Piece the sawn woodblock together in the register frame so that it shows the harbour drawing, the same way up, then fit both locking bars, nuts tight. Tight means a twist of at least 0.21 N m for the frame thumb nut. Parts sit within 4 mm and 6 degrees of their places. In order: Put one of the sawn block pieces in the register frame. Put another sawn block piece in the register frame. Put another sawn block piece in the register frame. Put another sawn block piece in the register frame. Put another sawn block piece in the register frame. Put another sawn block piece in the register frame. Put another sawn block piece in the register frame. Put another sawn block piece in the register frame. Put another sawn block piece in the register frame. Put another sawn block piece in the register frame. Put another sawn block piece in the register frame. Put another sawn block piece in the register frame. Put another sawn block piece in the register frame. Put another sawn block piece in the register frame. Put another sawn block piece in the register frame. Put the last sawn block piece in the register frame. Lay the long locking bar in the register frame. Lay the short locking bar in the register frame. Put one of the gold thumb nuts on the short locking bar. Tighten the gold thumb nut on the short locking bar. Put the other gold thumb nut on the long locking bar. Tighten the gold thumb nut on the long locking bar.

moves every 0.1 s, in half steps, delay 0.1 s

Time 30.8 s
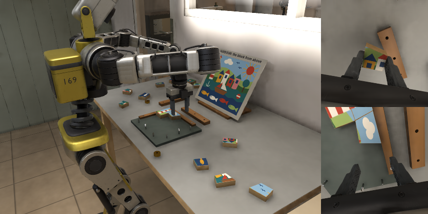C525 R516637517500600500589500545065e533559454 L512637597500600501492501400042e444566612

R560500377498492500500 L475500370500468500500e523498486
R560500377498492500500 L477498370500468500500e532500479
R562500377498492500500 L477500370498468500500
R560500377500492500500 L477498372498468500500
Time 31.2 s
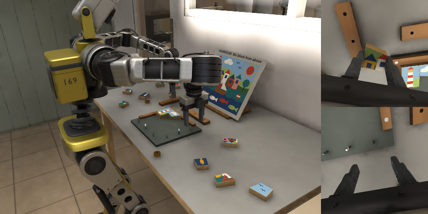C525 R529637490500600501586500550065e528558425 L507637570500600501515501401042e448565610

R560498375500492500500 L477498372498468500500
R560500375498490500500 L479498372498468500500
R562500377498490500500e438506430 L477498374498468500500e556502440
R562500377498492500500e442504444 L478500384500470500500e554504434
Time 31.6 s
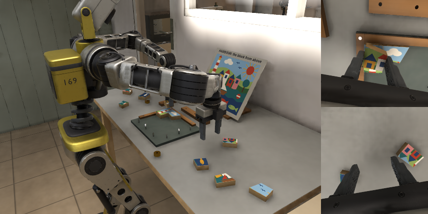C525 R542636464500600501583500556065e514560403 L502636542500600500538500407042e458567601

R560498377498492498500 L485506415500478500500
R560500377498492498500 L491512449498488500500
R560498377500490500500 L496510478498494500500
R562498377500490500500 L499506492
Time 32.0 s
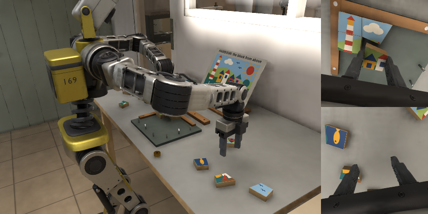C525 R555636437500600500580500561065e503562392 L499638526500600500550500414042e467569589

R560500379498492500500
R557500386498492498500
R545500411498492498500
R530498441
